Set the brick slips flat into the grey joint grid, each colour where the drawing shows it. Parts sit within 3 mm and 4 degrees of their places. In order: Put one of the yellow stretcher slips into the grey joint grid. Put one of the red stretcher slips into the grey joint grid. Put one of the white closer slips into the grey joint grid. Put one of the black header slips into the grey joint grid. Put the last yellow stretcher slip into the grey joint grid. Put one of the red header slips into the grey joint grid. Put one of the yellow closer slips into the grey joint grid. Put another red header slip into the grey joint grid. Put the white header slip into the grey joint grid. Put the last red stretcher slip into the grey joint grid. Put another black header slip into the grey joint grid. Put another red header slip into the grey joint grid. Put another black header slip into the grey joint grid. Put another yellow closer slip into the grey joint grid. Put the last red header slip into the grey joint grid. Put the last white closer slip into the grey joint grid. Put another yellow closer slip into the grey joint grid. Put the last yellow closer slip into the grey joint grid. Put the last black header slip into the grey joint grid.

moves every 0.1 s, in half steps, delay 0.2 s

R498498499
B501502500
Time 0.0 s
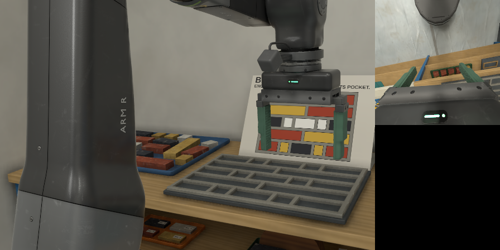C513 R541551420500600500420500560110e479464356

B505506501
B510512502
B515518503
B519524503
B524529504
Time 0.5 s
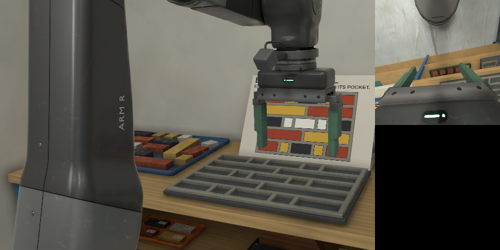C513 R539551424500600500420500560110e478464360

B528534505
B531538506
B534542506
B538546507
B540550508
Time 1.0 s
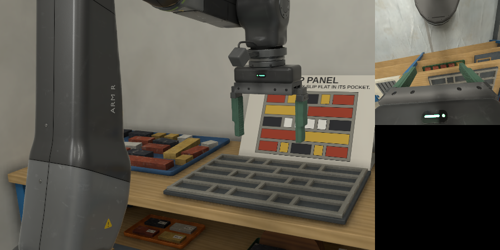C513 R532551448500600500419500558110e473464381

B542552508
R498500499 B543553508
B544554508
B544555508
B544555508
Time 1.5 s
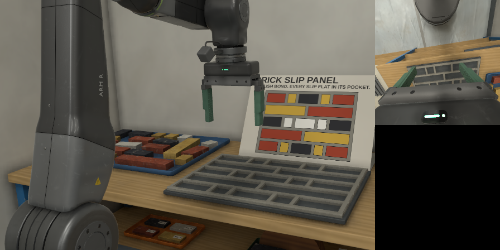C513 R519551486500600500417500556110e462464416

B544554508
B543552508
B540549507
B538547507
B535544507
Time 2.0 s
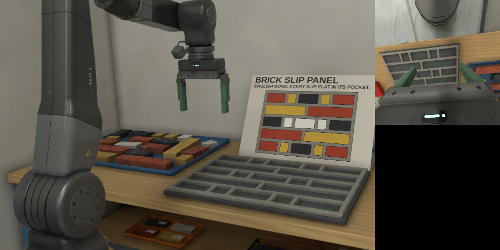C513 R505551525500600500415500553110e450464453

B532540506
B529535505
B525530504
B520525504
B516519503
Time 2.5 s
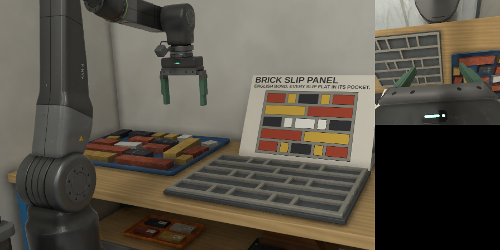C513 R493551554500600500414500551110e439464482

B511513502
B506508501
hold
hold
hold
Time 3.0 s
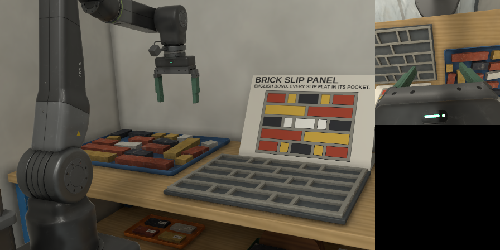C513 R488551564500600500414500551110e435464494

hold
hold
hold
R487504507500498500460
R475508516500494500460
R467512523500488500460
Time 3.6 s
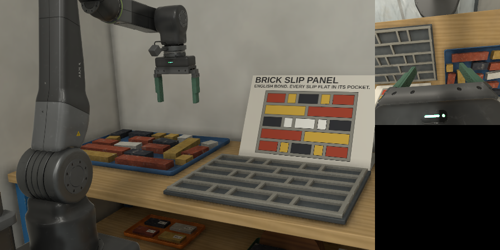C513 R489551563500600500414500551110e435464494

R462516529500480500500
R451520537500472500460
R441524543500466500500
R436526547502464501500
R436526547502464501500
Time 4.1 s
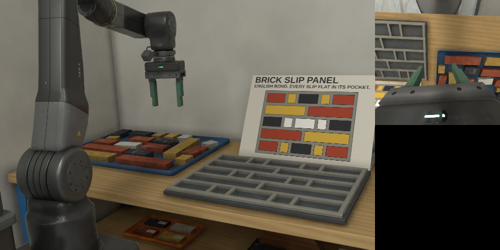C513 R479555571500600499407500537067e433465497

R437524546500464500500
R437524546500464500500
R438524548502464501500
R438524548502464501500
R437524546502464501500
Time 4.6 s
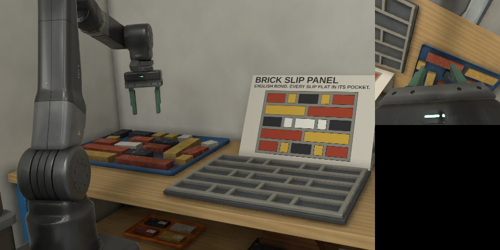C513 R461562584501600499400501503063e430467505

R437524546502466501500
R439524547500466500500
R438522548500464500500
R437524546501464503500
R437522546502464501500
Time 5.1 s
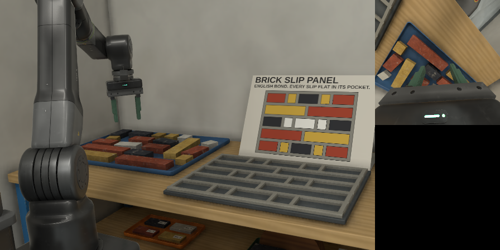C513 R444569598501600500405501469063e425471516

R439522547502464501500
R437522546500464500500
R437522546500466500500
R436520547502464501500
R439518547502464501500
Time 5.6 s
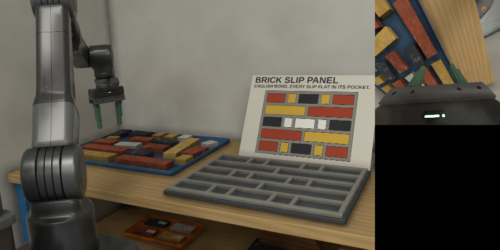C513 R426576611500600500421500438063e418477528

R439518547502466501500
R433520548502472501500
R431518552500480500500
R436514547500488500500
R444510540
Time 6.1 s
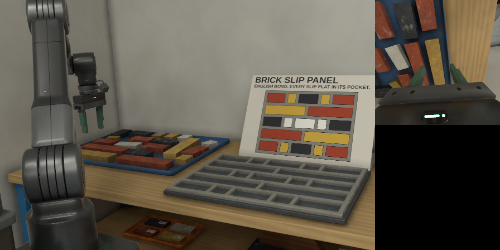C513 R408582625500600500445500417063e409486540

R456504531
R470500522
R484498512
hold
hold
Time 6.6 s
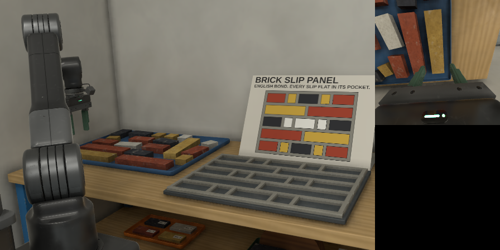C513 R394585636501600500449500414063e402496548

hold
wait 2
R501496494
hold
hold
R501498498
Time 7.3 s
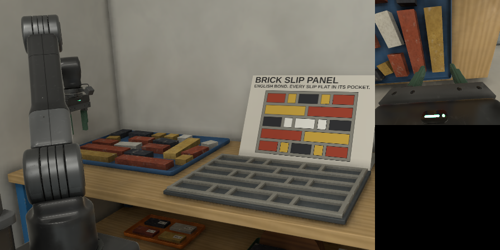C513 R394585636500600500449500414063e402496548

hold
B500499500
B500491500
B500478500
B500470500
B500473500
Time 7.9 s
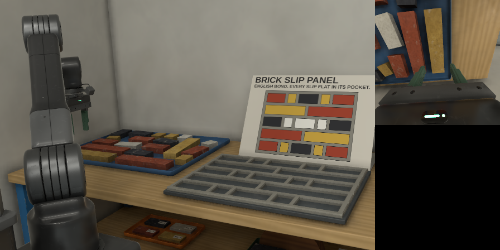C513 R395585635501600500449500414063e403496547

B500486500
R493502501500500500500
hold
hold
hold
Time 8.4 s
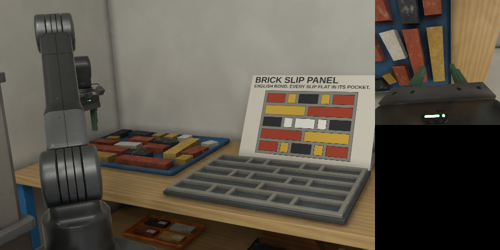C513 R403585630500600500449500414063e412496542

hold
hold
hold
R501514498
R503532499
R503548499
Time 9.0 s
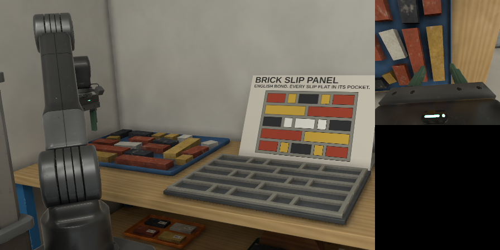C513 R403585630500600500449500414063e412496542

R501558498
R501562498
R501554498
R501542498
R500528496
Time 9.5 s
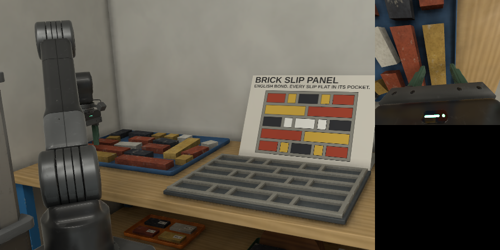C513 R404600630500600500449500414063e411501546

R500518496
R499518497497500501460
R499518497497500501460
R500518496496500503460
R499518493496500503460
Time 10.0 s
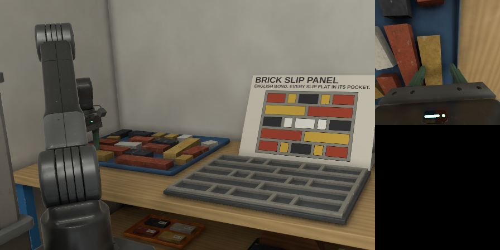C513 R404603631501600502449502414062e410502548

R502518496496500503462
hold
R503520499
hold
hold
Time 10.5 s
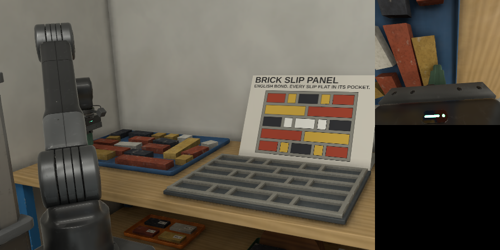C513 R403603630500600501449501414000e410502548

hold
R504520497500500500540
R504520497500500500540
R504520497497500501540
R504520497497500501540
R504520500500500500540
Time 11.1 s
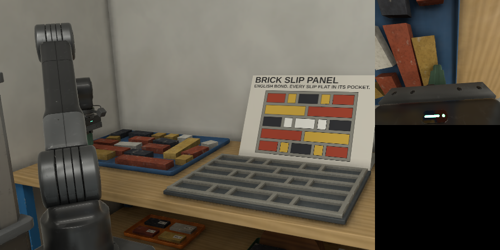C513 R403603630500600501449501414000e410502548

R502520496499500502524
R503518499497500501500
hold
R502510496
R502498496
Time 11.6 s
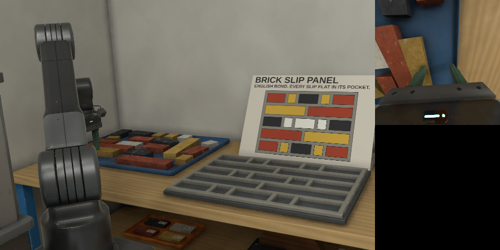C513 R403603630501600502449502414061e410502548

R504478497
R504452497
R502432496
R500424496
R499430497
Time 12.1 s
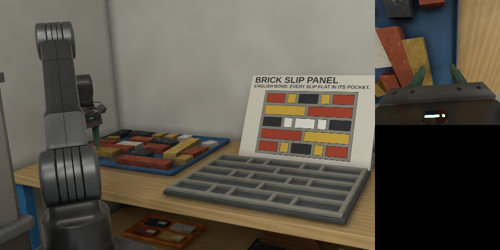C513 R404599631500600500449500414062e411501546

R499442497
R499462497
R501482498
hold
hold
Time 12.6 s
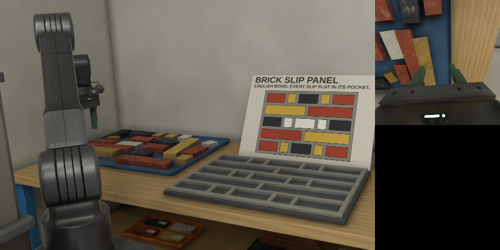C513 R404582630500600500449500414062e412496542

R500498496
R496498503
R487498516
R475502530
R464504542502498501500
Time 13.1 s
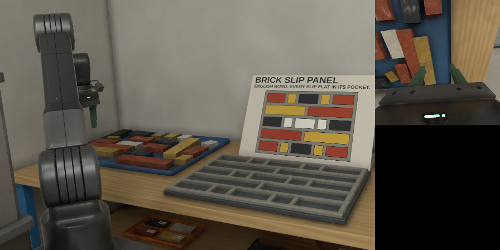C513 R403582631500600500449500414062e412496542

R456508552
R452514560500496500500
R450528564
R452542560
R461550547502498501500
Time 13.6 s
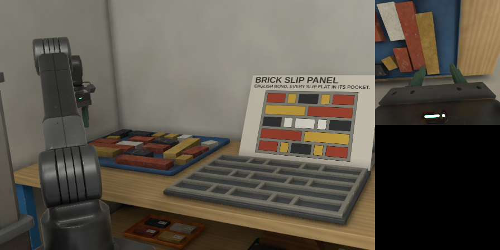C513 R391585646500600500451500413062e405511553

R475556530502496501500
R488550514
R494540506
R497530501
R499524497
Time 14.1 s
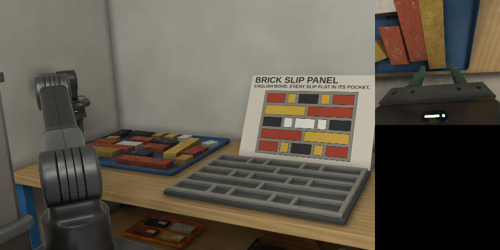C513 R384599656500600500453500412062e399537564

R499522497
R501518498
R502512496
R499506497
hold
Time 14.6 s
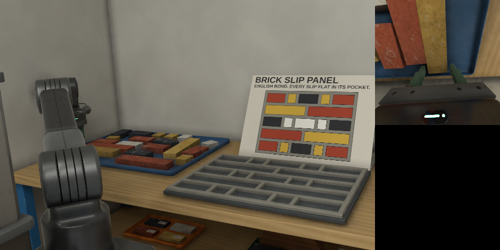C513 R384605656500600500452500412062e399540564

hold
R500498496500500500460
R500498496500500500460
R501498498500500500460
R501498498500500500460
R501498498500500500490
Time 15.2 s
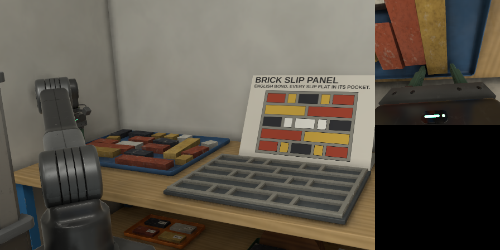C513 R384606656500600500452500412057e399540564

R499498497500500500490
R499498497500500500490
hold
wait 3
R498498492
R496498486
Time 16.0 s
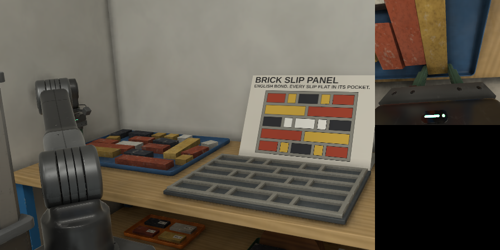C513 R384606656500600500452500412050e399541564

R489498478
R487498473500500500500
R490498476
R497498485
R499496493
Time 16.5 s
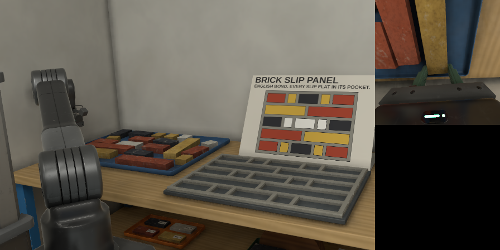C513 R381606652500600500453500412050e398533562

R500496496500500500514
R500496496500500500509
hold
hold
R501498498
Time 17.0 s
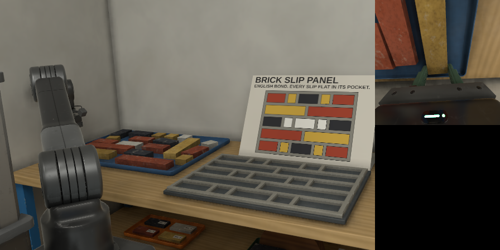C513 R381606651500600500453500412050e398530560

hold
R501496498
R502482496
R502468496
R508452493
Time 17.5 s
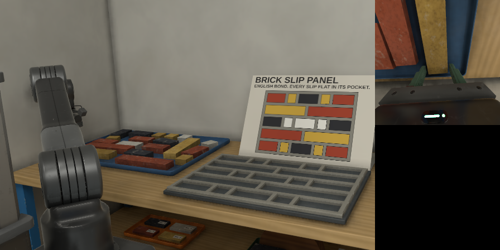C513 R381605651500600500453500412059e398531561

R517444489
R540440476
R560448464
R566462461
R563480463
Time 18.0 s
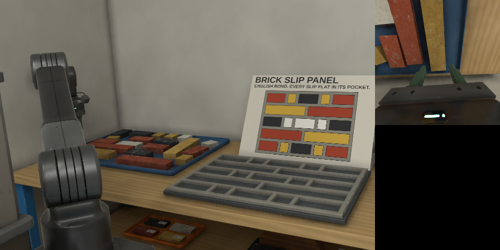C513 R387592647500600500453500412059e401521557

R553492469
R541494474
R522496485
hold
hold
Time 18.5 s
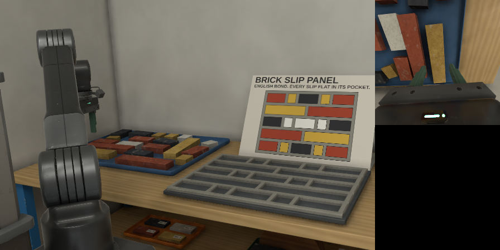C513 R401588640500600500453500412059e410506550

R501498498
R502500496500500500503
R501510498
R501524498
R499540497
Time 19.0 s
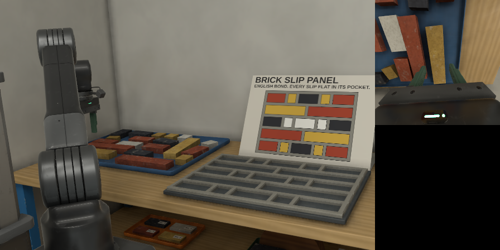C513 R401589640500600500453500412059e410505550

R499548497500498500500
R501548498
R501544498
R501534498
R499522497
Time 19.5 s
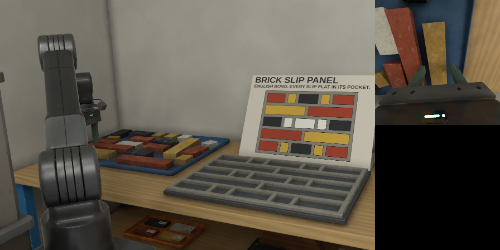C513 R401601640500600500454500411062e409509553

R499512497
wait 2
R502498496500500500460
R502498496500500500460
R501498498500500500460
hold
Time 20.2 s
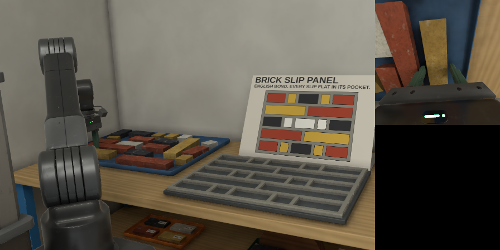C513 R401606640500600500454500411062e409512554

hold
R501498498500500500490
R501498498500500500490
R501498498502500501490
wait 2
R501482498
R502464496
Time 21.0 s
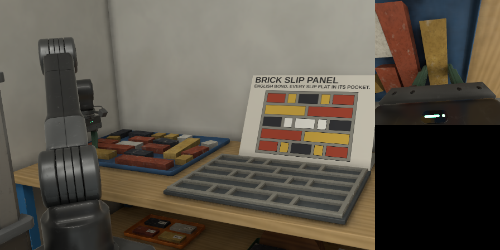C513 R401606640500600500454500411050e409512554

R506444494
R516432488
R544436474
R572452459500502500500
R588468450
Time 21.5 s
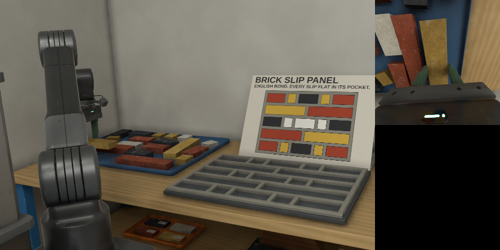C513 R404594638500600500454500411050e410507551

R590480446
R590488446
R592492447498502499500
R592494447
R592494447501502498500
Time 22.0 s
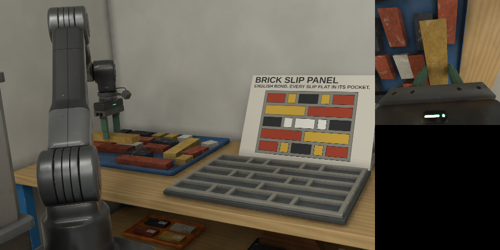C513 R428589625499600500453500412050e422493541

R593494445
R593496445500502500500
R592496447
R590494446
R590496446
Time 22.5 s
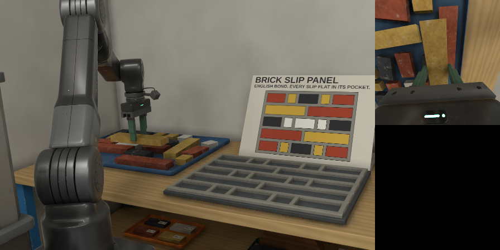C513 R454589611500600500451500413050e434485533

R592496447500502500500
R592496447
R592494447499502497500
R592494447
R592496447500502500500
